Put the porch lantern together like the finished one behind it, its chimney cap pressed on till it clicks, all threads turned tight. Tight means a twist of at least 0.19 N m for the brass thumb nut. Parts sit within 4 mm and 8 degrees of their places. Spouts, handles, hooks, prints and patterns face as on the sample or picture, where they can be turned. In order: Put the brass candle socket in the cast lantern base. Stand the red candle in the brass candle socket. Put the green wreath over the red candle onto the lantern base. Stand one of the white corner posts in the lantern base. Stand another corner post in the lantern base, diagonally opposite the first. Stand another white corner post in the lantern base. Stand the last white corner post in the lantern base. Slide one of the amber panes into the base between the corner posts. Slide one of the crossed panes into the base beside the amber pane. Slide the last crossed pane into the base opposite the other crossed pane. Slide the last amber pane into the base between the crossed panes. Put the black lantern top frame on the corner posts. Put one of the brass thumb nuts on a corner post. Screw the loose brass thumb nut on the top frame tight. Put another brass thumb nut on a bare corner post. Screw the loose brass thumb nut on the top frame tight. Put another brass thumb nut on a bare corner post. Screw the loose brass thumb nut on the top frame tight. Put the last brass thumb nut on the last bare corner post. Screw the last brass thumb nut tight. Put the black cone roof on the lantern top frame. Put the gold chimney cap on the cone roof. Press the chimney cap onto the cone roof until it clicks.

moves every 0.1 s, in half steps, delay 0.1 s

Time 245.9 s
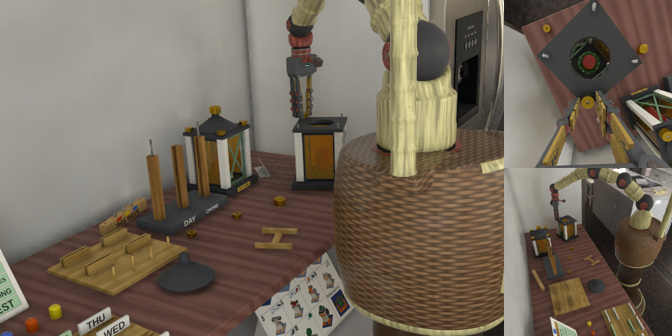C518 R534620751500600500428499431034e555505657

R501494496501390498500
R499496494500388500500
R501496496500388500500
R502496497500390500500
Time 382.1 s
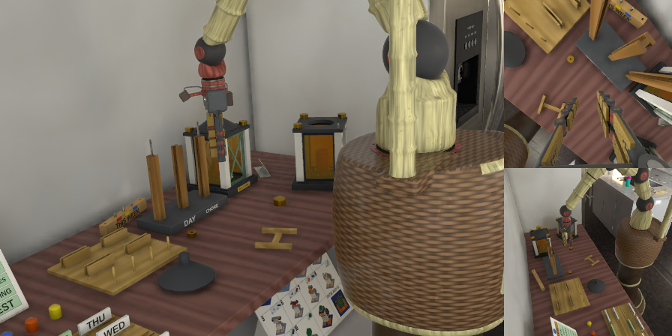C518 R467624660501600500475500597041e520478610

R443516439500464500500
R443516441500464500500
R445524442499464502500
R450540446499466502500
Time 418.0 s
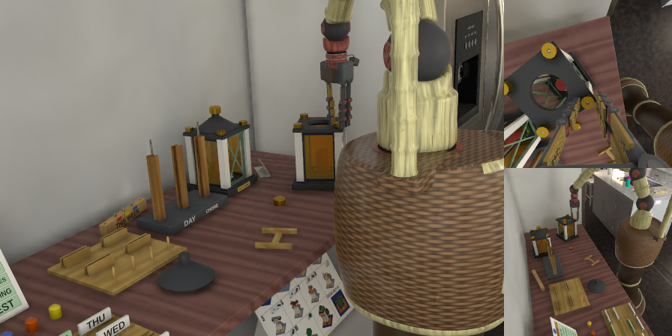C518 R557620713500600500576499435034e567478636

R499496497500396500500
R499496497500434500500
hold
hold
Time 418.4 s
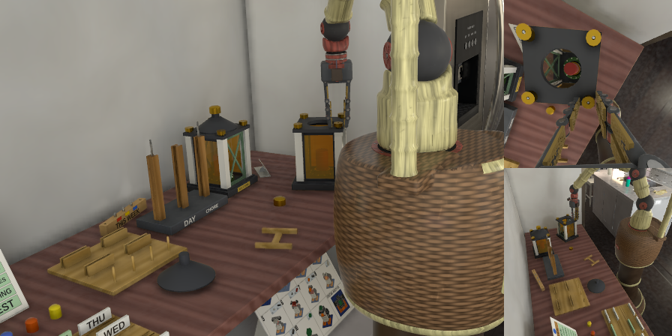C518 R557620713500600500599500490034e567479636

hold
R501498496500500500479
hold
hold
hold
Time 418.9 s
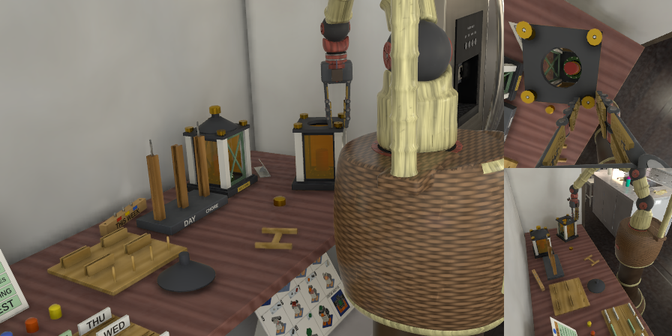C518 R557620713500600499599500490033e567479636

hold
hold
hold
hold
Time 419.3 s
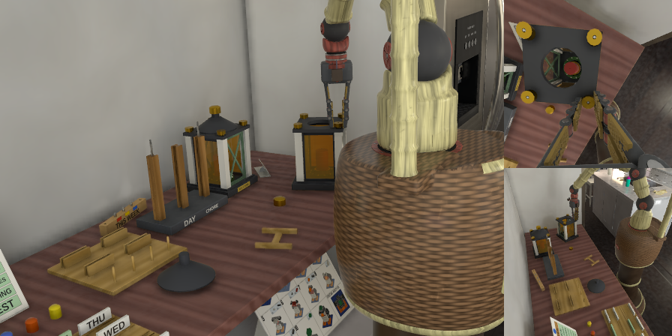C518 R557620713500600499599500490025e567479636

R501494498502526501500
R501496498502570501500
R501496498500600500500
R502496497500608500500
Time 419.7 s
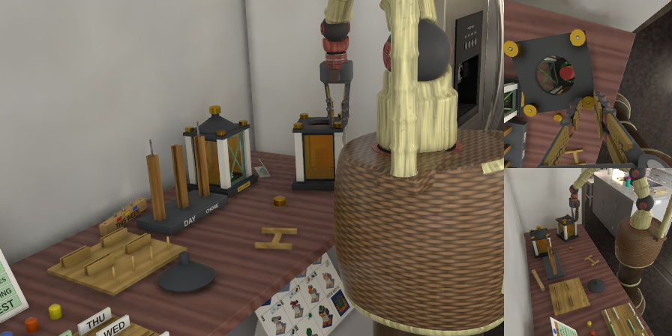C518 R557620713500600500590500457025e567479636

R502496497500610500500
R501496496500612500500
R501496496500612500500
R501496496500610500500
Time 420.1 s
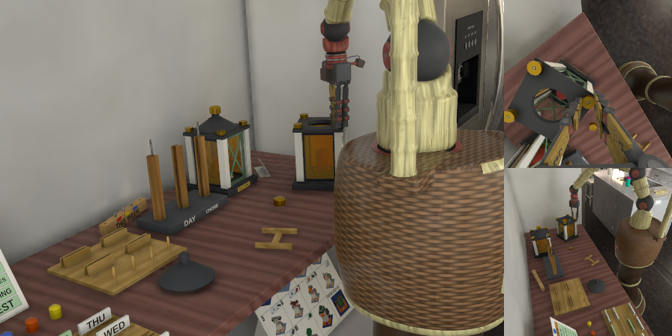C518 R557620713500600499529499404025e567479636

R502496494500610500500
R502496494500612500500
R502496494500612500500
R502496494500610500500
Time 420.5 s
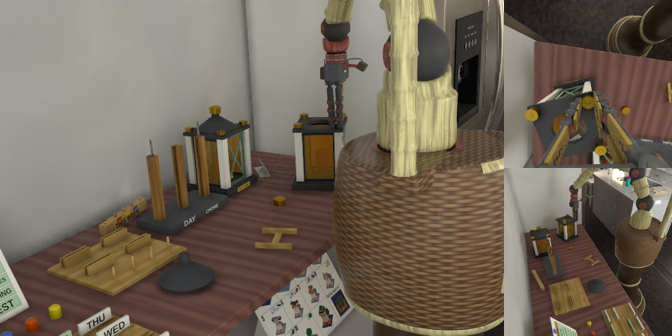C518 R557620713500600500449500414025e567479636

R500496493500610500500
R500496493500612500500
R500496493500612500500
R499496494500610500500
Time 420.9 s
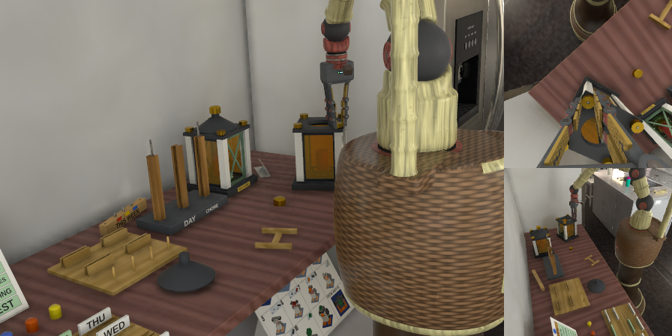C518 R557620713500600500402500480025e567479636

R499496494500610500500
R499496494500612500500
R499496494500612500500
R499496494500610500500
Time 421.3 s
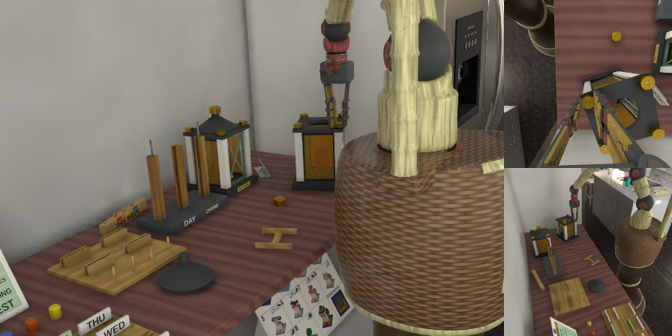C518 R558620713500600500419500559025e567479636

R498496496500610500500
R498496496500612500500
R498496496500612500500
R498496496502610501500
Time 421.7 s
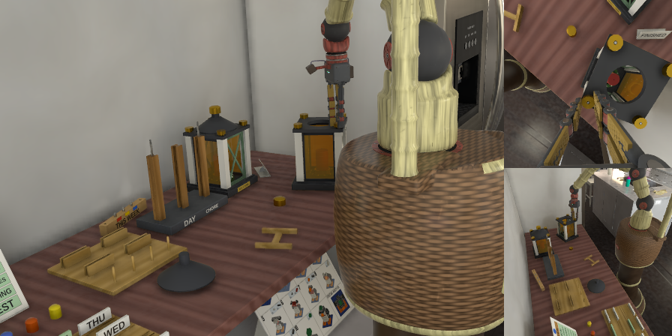C518 R558620713501600500489500599025e567479636

R498496496502610501500
R498496496502610501500
R498496496500612500500
R499496497500612500500
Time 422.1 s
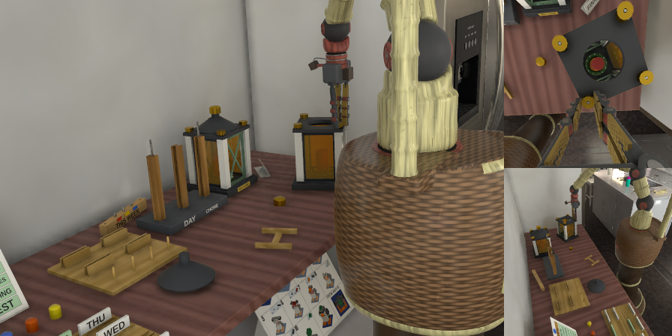C518 R557620713500600500566500575025e567479636

R499496497502586501500
R499496497502542501500
hold
hold
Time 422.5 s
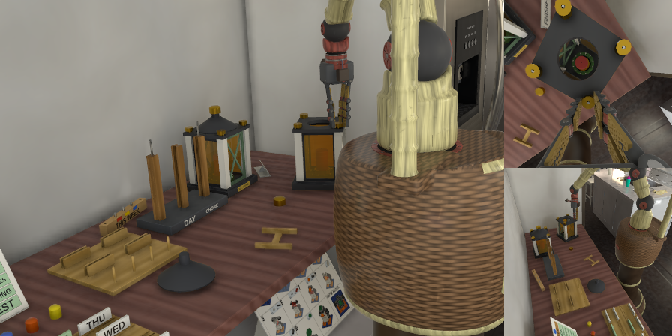C518 R557620713500600500594500534025e567479636

R499496497500500500510
R499496497500500500509
hold
hold
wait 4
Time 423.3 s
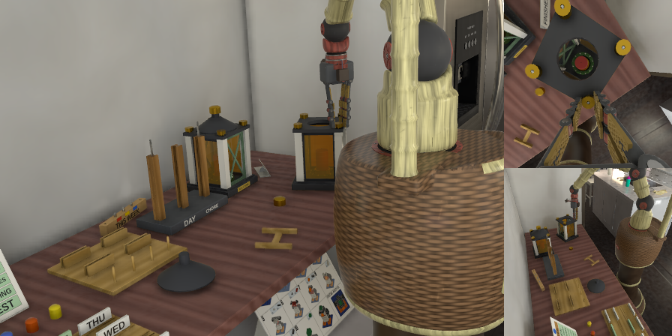C518 R557620713500600500594500534028e567479636

hold
hold
R502496497500492500500
R502496497500454500500
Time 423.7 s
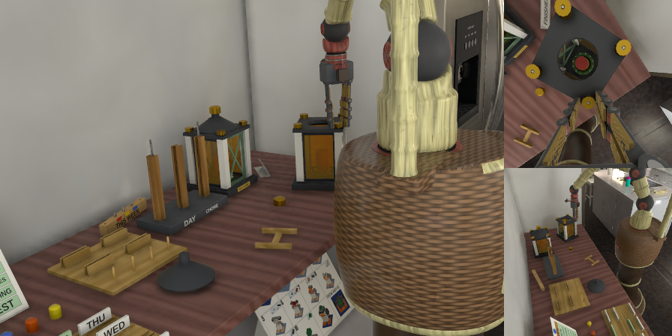C518 R557620713500600500594500535034e567479636

R499496497500414500500
R499496497500394500500
R499496497500390500500
R501496496500390500500
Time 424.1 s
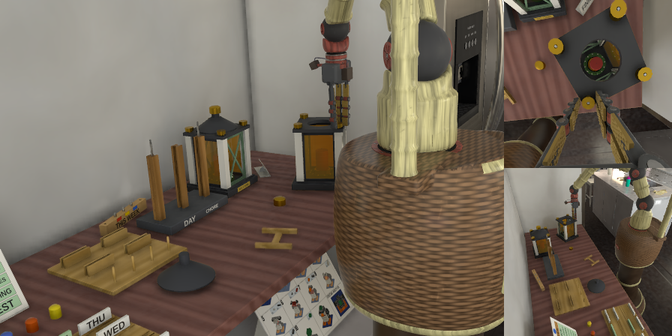C518 R557620713500600500555500584034e567479636

R501496496500390500500
R501496496500390500500
R501496496500390500500
R499496497500390500500
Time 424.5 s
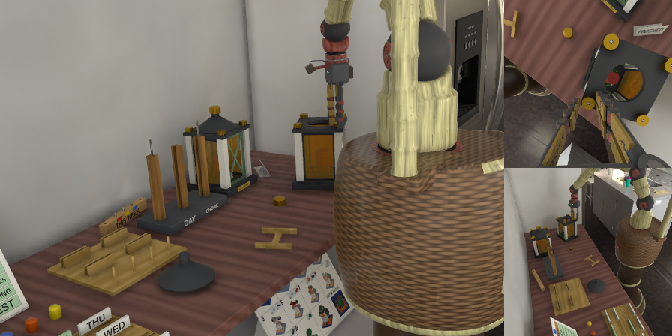C518 R557620713500600500476500597034e567479636

R501496498500390500500
R501496498500390500500
R501496496500390500500
R501496496500390500500
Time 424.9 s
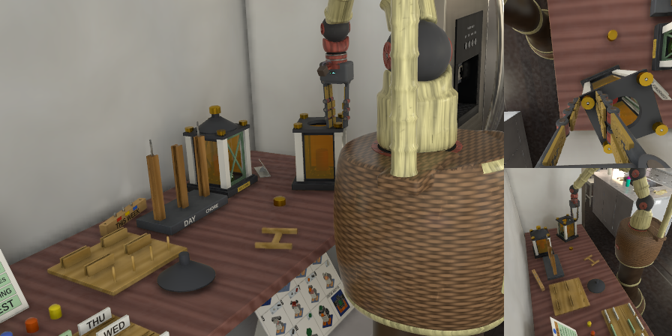C518 R557620713500600500412500548034e567479636

R501496496500390500500
R501496498500390500500
R501496498500390500500
R501496496500390500500
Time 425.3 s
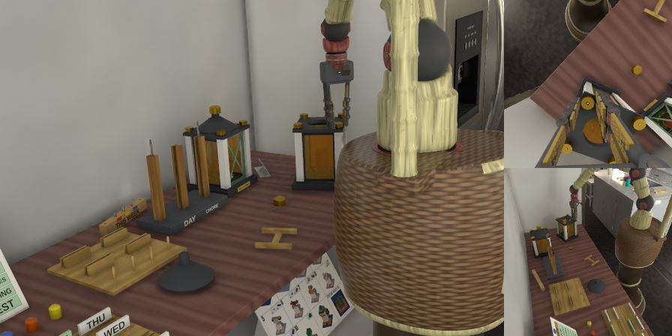C518 R557620713500600499405500468034e567479636

R501496496500390500500
R499496497500390500500
R499496497502390501500
R499496497502390501500
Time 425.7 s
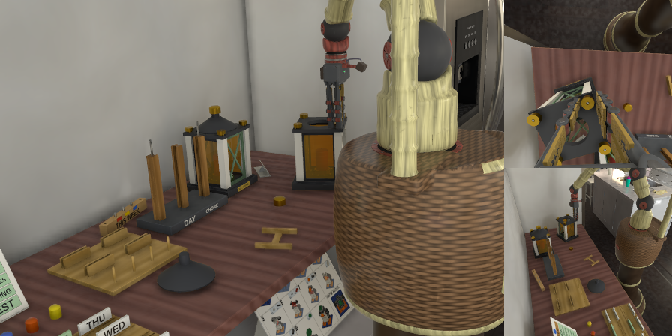C518 R557620713500600499459499409034e567479636

R501496496501390498500
R501496496501390498500
R501496496500390500500
R502496497500390500500
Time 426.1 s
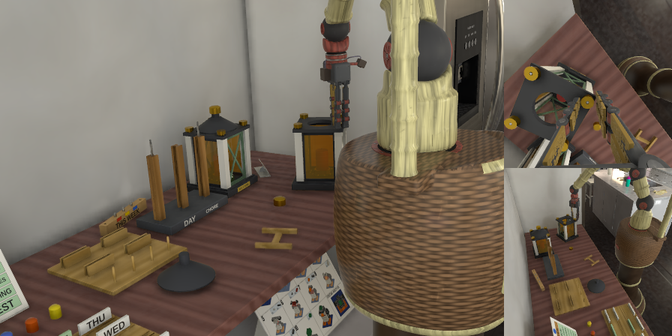C518 R557620713500600500540500408034e567479636

R501498498500390500500
R499498497500390500500
R499496497500398500500
R501494496500436500500
